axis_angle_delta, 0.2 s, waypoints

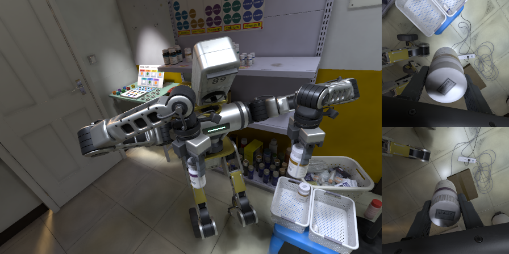R 338 -137 1074, 0 0 -100, 87 49 1, 42. L 330 212 1001, 0 0 -100, 98 -21 0, 56. Base. Camera 711 -170 1448, -84 9 -53, 21 97 -15

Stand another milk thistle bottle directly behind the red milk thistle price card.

right position: 0.0 0.0 0.0; rotation: 1.00 -0.09 -0.01 0.1; gripper: 3.2
left position: 0.5 -4.7 4.1; gripper: 4.6
base: 0.0 0.0 0.0
